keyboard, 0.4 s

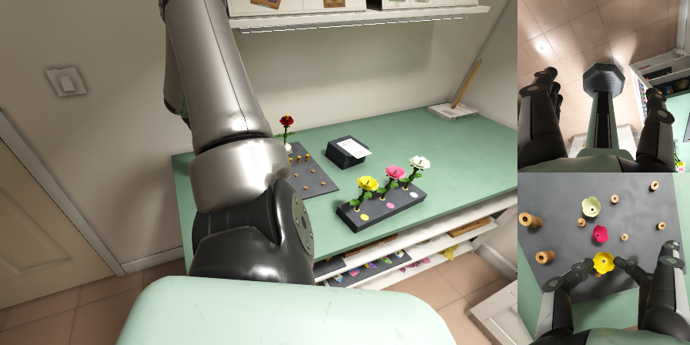R -104 535 637, 36 93 3, 12 -1 -99, 28, tips 0 -24 145, 23 89 140, 0 22 146, -23 88 140. L -432 311 -89, 0 100 0, 7 0 100, 126, tips 0 76 145, 23 -74 147, 0 -74 147, -23 -74 147. Base. Head -86 41. Camera 605, 0 65 76, 100 0 0

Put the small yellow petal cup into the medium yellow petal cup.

R> d86 r39 s28 e26 x15
